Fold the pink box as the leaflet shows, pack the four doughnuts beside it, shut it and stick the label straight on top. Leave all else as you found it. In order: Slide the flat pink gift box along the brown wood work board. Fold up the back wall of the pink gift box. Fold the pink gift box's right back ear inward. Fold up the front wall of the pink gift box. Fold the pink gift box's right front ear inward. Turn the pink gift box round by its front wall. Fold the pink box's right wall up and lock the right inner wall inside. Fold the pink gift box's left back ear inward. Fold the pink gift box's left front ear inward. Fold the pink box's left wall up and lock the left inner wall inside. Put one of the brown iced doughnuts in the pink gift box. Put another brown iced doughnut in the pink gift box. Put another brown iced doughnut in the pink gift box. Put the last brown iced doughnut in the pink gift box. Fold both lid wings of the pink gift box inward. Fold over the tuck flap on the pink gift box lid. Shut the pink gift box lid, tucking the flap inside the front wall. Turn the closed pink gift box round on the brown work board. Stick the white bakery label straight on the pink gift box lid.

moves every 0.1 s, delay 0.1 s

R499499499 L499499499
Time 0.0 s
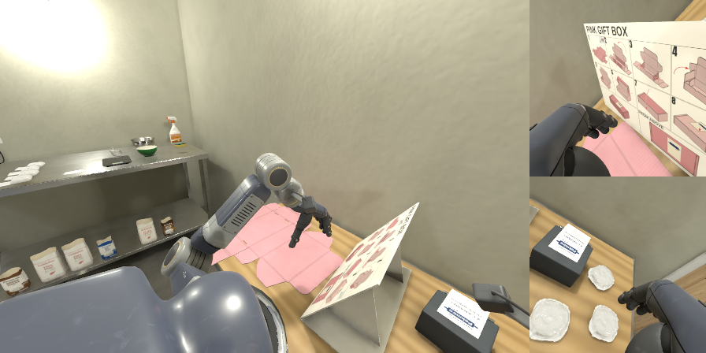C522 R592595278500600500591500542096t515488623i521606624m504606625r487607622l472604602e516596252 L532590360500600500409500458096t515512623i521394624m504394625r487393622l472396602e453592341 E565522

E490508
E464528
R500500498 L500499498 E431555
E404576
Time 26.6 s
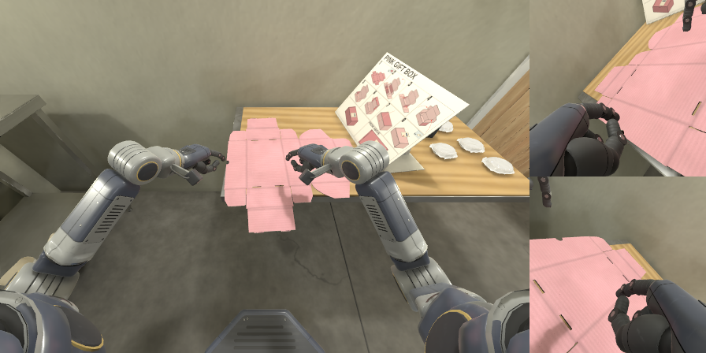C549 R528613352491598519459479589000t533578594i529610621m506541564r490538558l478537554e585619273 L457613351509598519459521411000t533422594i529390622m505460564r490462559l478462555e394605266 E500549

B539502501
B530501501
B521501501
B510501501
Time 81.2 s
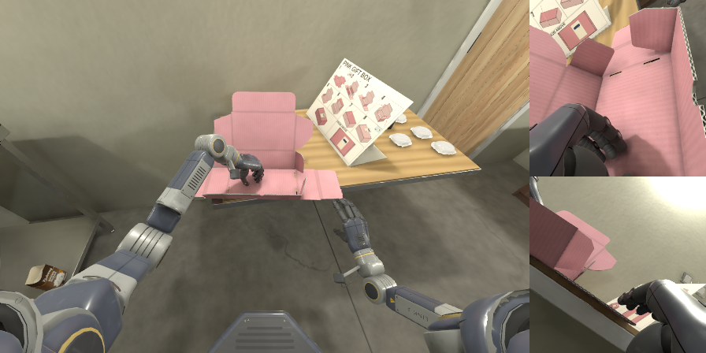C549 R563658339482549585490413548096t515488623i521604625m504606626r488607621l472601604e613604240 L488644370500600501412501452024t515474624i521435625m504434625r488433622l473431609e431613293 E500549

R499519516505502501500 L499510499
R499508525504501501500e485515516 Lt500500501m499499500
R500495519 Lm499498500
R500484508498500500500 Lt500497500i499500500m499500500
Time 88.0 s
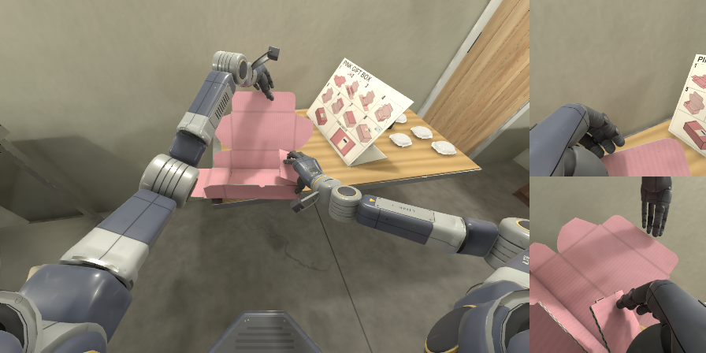C549 R523626361477583550471445578096t515488623i521598626m504607625r488607621l472603603e612584280 L506582421547583529509528404039t515480624i521426625m504426625r488425622l473423609e451579315 E500549

Ri501495500 L502527494
Ri500496500 L498517476502499500500
L497496467503500500500
Rt498504500i500496501 L498488463503500500500
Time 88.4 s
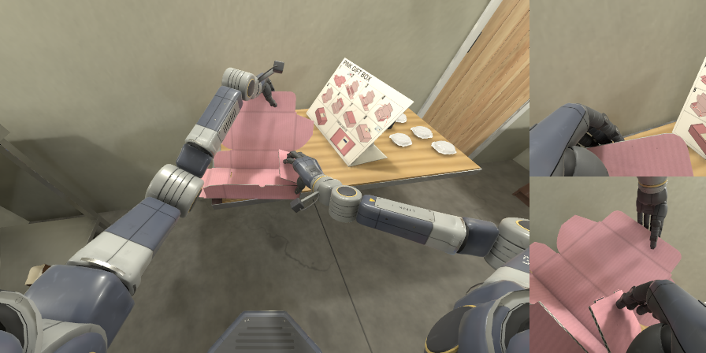C549 R523626361477584550471445578096t515489623i521597626m504607625r488607621l472603603e612584280 L507587418548581534515531406039t515480624i521426625m504426625r488425622l474421609e453585313 E500549

L498489464503500500500l499502500e485523490
Ri500496501 L498492466504500500500l498503500
Ri500494501 L498493466504500499500
L498494466503500499500
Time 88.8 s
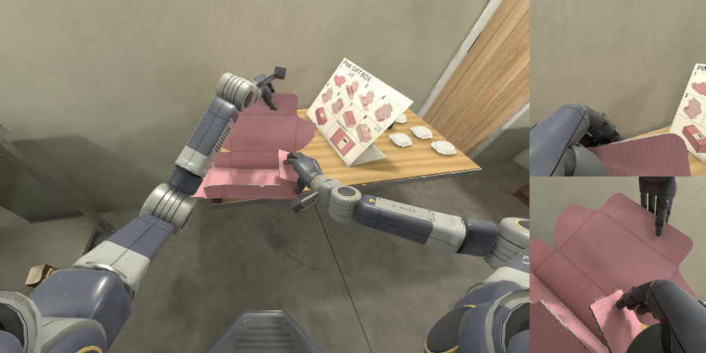C549 R523626361477584550471445578096t515490623i521597626m504607625r488607621l472603603e612584280 L507582403548578540515537408040t515480624i521426625m504426625r488425622l473423609e446595308 E500549

L499495465503500500500
Rt500502501i500495502 L498497465503500500500
Ri500495502 L498498465504500499500
Ri500496501 L499499475
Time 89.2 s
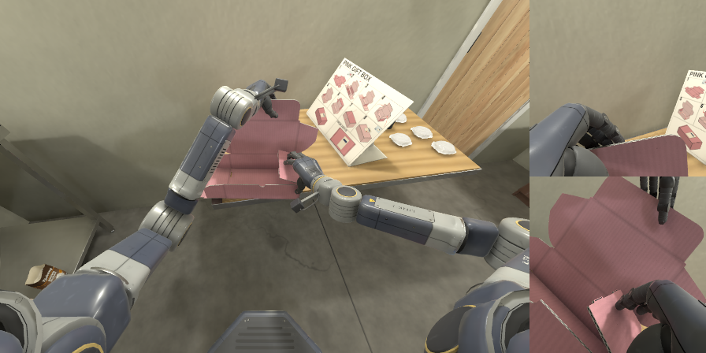C549 R523626361477584550471445578096t515490623i521595627m504607625r488607621l472603603e612584280 L506580389548576544516542411040t515480624i521426625m504426625r488425622l472424609e444604303 E500549

Ri500499499
Rt500502500i500502499
Ri500506498 L500499500
Ri500509497 Ll500500501
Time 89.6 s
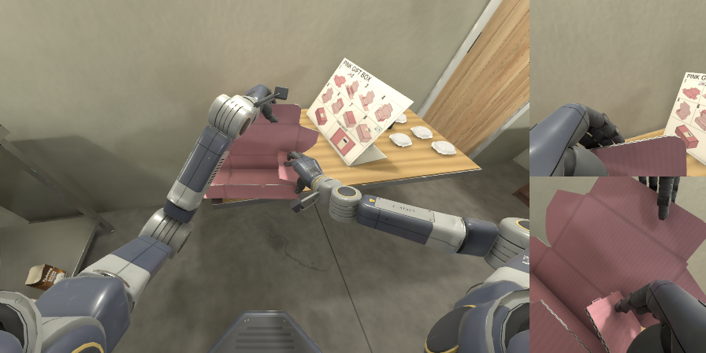C549 R523626361477584550471445578094t515490623i521593628m504607625r488607621l472603603e612584280 L506580385548575545516543411040t515480624i521426625m504426625r488425622l472424609e443608300 E500549

Rt500502501i501510497 L499499499
Rt500501500i501511496
Ri501511496
Rt500501500i501510496 Ll500500499
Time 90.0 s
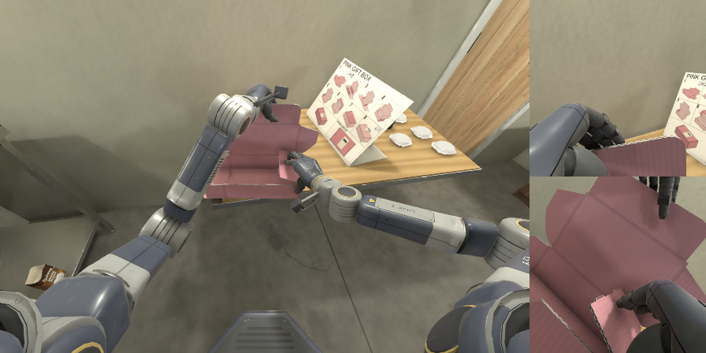C549 R523627361477584550471445578096t515491623i521600626m504607625r488607621l472603603e612584280 L506579385548575545516543411040t515480624i521426625m504426625r488425622l472424610e443608300 E500549

R497502503495500496500t500502501i501508497 Ll500499499
R495504507488501492500i501507497e487453538
R494506508484501490500e481442542
R496507507483500491500t500501500e477443535
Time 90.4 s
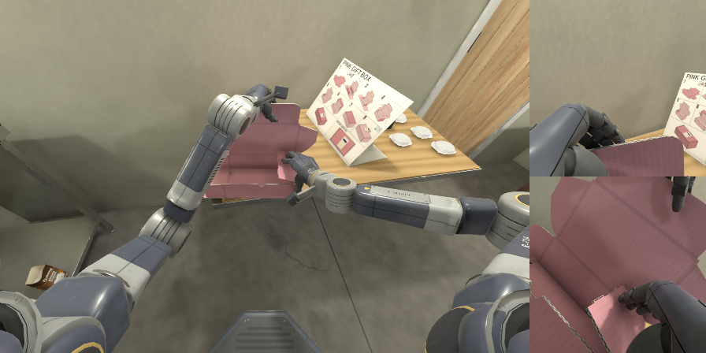C549 R522628363484590540468457584096t515491623i521607624m504607625r488607621l472603603e610575288 L506579385548575545516543411040t515480624i521426625m504426625r488425622l472423609e443608300 E500549

R497508505483500493500e474448528 Ll501501500e499500500
R498507504485500494500i500503499m500499501e473454522
R499505502490500496500i499500500 L497492507
L494483518
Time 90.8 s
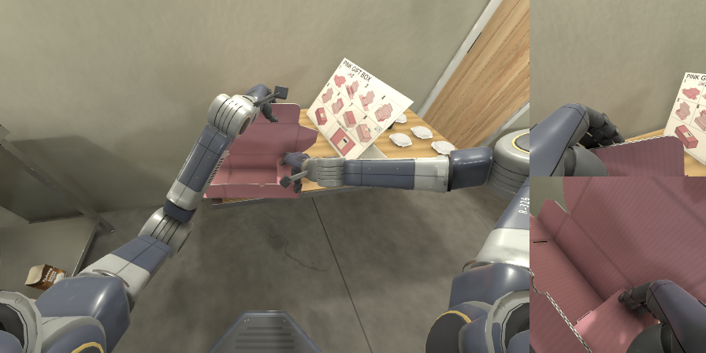C549 R522631364493598519464480591096t516491623i522608624m504608625r488607621l472603603e600553300 L506579385548575545516543411040t515480624i521426625m504426625r488425622l473423609e443608300 E500549

R500502500i500498501m500498501 L493477524e498476517
L492477523501501501500t500497500i500502500m500502500r500503500l500503500
Rr500500501 L490484499500505504500t500495500i500505500m500505500r500505500l500505500
Rm500498500 L488492470499511508500t500495500r500505500l499505500
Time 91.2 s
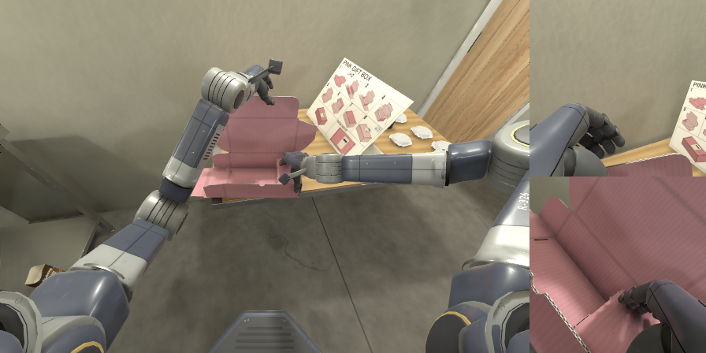C549 R522631364493598517464481592096t516490623i521606624m504607625r488607621l472603603e598550301 L503570394548576544514543411037t515479624i521427625m504427625r488427622l473425609e443599306 E500549

L487498453498515510500t500495500i500505500m500505500r500505500l499505500
L487502451498516511500t500492498i500504499m500502499l500503500
Rm500497501 L486514457497516511500t500499500i500501500m500501500
L484528465497516511500t500491498i500505499m500503499e478514484
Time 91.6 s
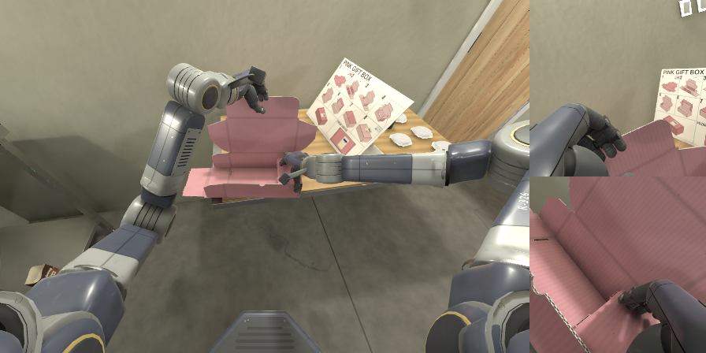C549 R522631365494598517464481592096t516490623i521605624m504607625r488608622l472603603e598550301 L498570375544583533488542410024t515471624i521433625m504432625r488432622l472430609e436600305 E500549

Rr499499500 L484538477497516511500t499502501i500500501m500501501
Rr499498500 L484544487497516511500t500494499i500503500m500502500
Rm500497500 L486547493497516511500t500505501i500498500m500499500
L487547496498515511500i500499500
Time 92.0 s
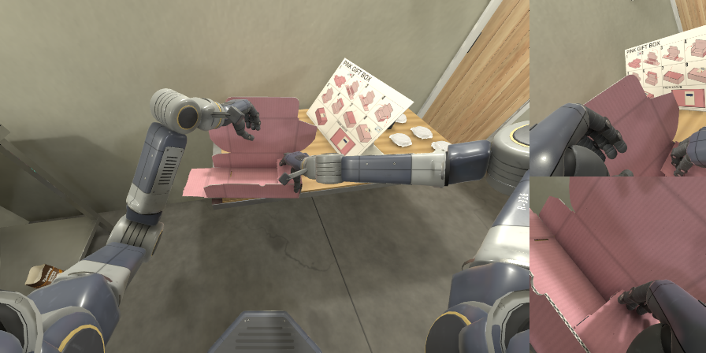C549 R522631365494598517464481591096t516490623i521605624m504607626r487607622l472603603e598550301 L491588366536591520461534414019t515468624i521435625m504434625r488433622l473431609e428608297 E500549

Rr500499500 L489547498498515511500m500499500
L491548499498516511500
Rt499503501 L495548502498516511500
L499548504498515511500
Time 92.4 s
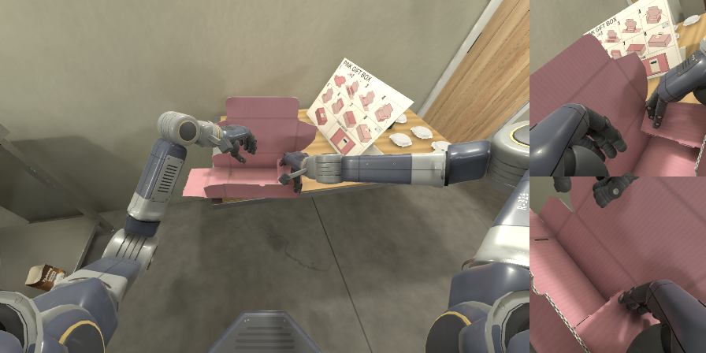C549 R522631365494598517464481591096t516490623i521605624m504606625r487607621l472603603e598550301 L486609365524597510438523425025t515473624i521434625m504433625r488433622l473431609e425613290 E500549

L503547506498515511500e501496505
L505546507498515511500
Rt499502500 L506546508498515511500
L506546508498515511500
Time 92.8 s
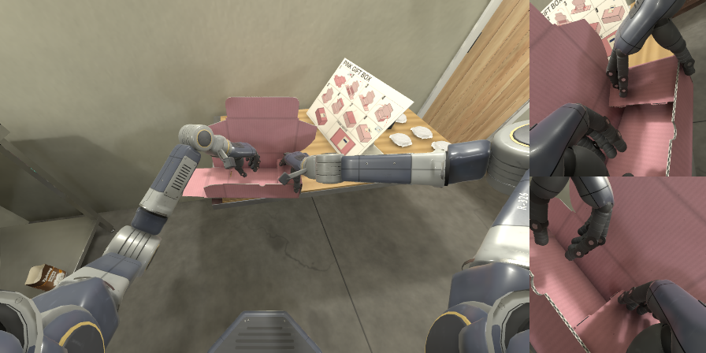C549 R522631365494598517464482592096t515490623i521605624m504606625r487607621l472603603e598550301 L487630368509600502420508441025t515473624i521434625m504433625r488433622l473431609e425612291 E500549

L504540505499510507500
L502530502500504503500
Rt499503501 L500518499
Rm499498501r500498501 L499510498i500499500
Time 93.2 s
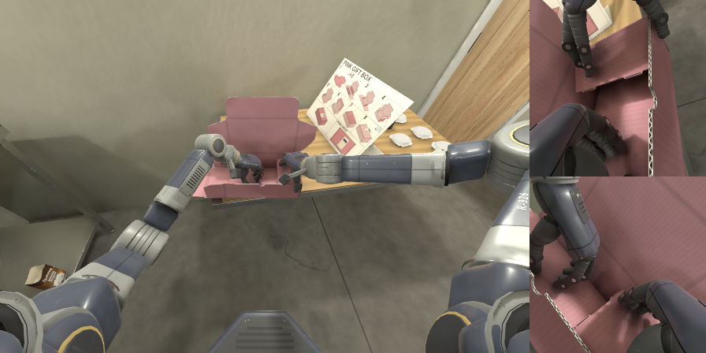C549 R522631365494598517464481591096t515490623i521605624m504606625r487607621l472603603e598550301 L488644370500600500412500452026t516474624i521434625m504433625r488433622l473431609e429611294 E500549

Lt499499500
Rt500501500
Lt500497500i500501500
Lt500491498i500504499m500502499
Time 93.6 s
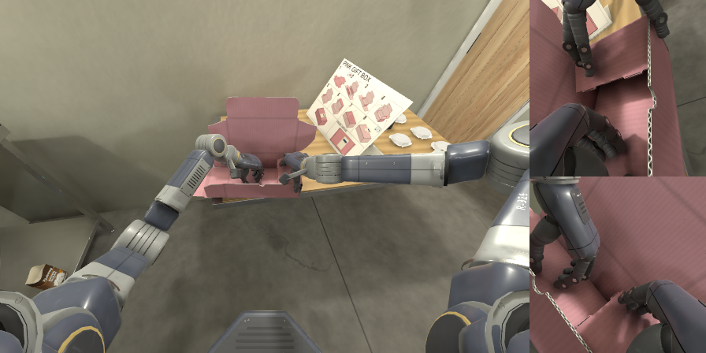C549 R522631365494598517464482592096t515491623i521605624m504606626r487606622l472603603e598550302 L488644371500600500412500452026t515474624i521434625m504433625r488433622l473431609e429611295 E500549

Lt501485496i500507498m500503499
Rm500499500r501499500 Lt501483495i500508498m500504499
Lt501484496
R500501500499500500500e501504500 Lt499505502i500493502m500497501
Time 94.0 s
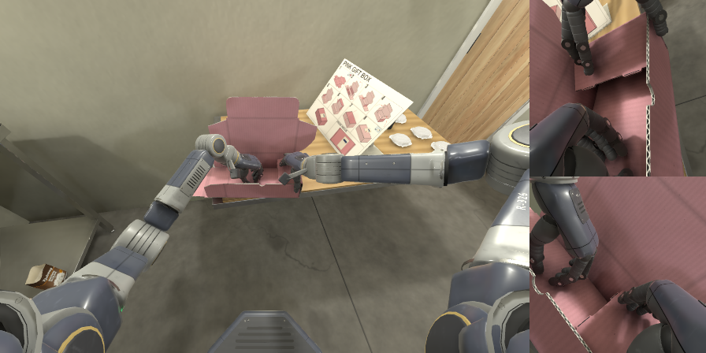C549 R522631365494598517464482592096t515491623i521605624m503606626r488606622l472603603e598550302 L488645371500600500412500452009t516463621i521441623m504437623r488433622l473431609e429611295 E500549

Re508518496 Li500489504m500493503
Rr500500501e512533493 Lt498516505i500486505m499492504
Re512538491 Lt498516504i501485504m499493503
Rm501500500e509541490 Lt499516503i501485503m499493503
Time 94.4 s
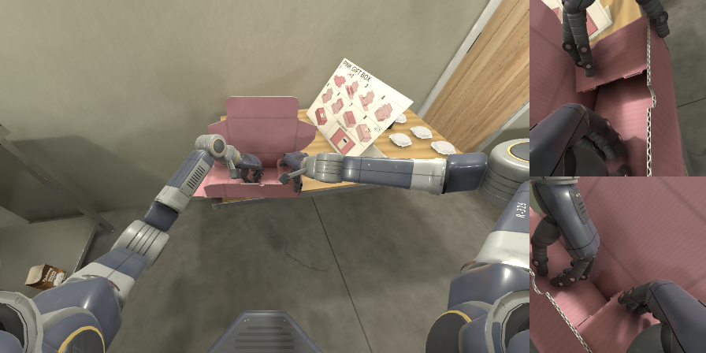C549 R522631365494598517464482592096t515491623i521605624m504606625r488607622l472603603e601558300 L488644371500600501412501452013t516465623i521439624m504435625r488433622l473431609e429612295 E500549

Re506543489 Lt499516502i501486502
Re502542489 Lt499515502i501487502m500495502
Rr499499500e499543488 Lt499513502
Re495544487
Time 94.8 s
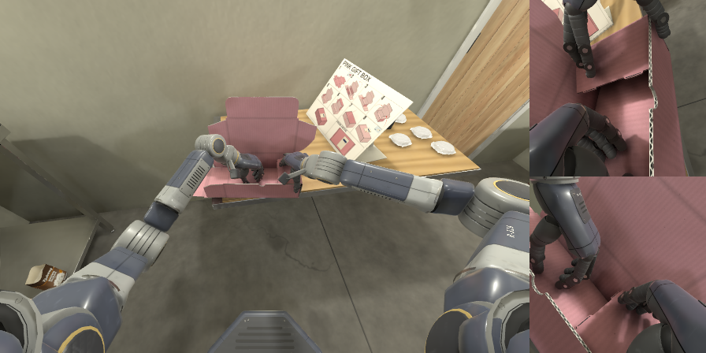C549 R522631365494598517464482592096t515491623i521605624m505606625r488607622l472603603e604575296 L488644371501600501412501452027t515474624i521431626m504433626r488433622l473431609e429611295 E500549

Re491543487 Li500493501
Rm499500500r500499500e487542487 Li500495501
R500500501e485540487 Lt500506501i500497501m500498501
Re481538487 Lt500504501i499498501
